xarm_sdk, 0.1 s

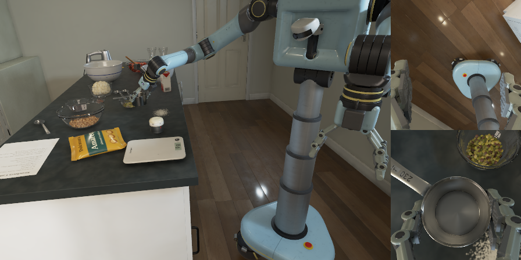R 376 -726 88, 7 -64 -76, -99 -10 -1, 76. L 614 241 175, 0 0 -100, 0 -100 0, 104. Camera 1173 289 488, -70 -57 -42, -62 79 -3
right.set_servo_cartesian([376.3, -726.1, 88.2, -179.3, -40.4, -84.7])
right.set_gripper_position(621)
left.set_servo_cartesian([614.3, 241.2, 175.3, -180.0, 0.1, 0.0])
left.set_gripper_position(850)

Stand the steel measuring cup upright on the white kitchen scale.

right.set_servo_cartesian([395.5, -699.0, 129.7, -179.3, -40.4, -80.7])
right.set_gripper_position(469)
left.set_servo_cartesian([614.3, 241.4, 175.3, -180.0, 0.0, 0.0])
